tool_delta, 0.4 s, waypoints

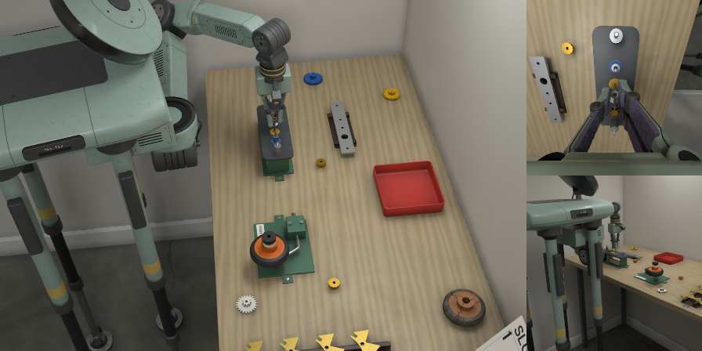R -22 1208 1360, 0 100 0, -100 0 -10, 11. Base. Camera 1337, -3 72 69, 100 4 0

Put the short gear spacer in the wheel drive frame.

R500501524500500500489 B500500500
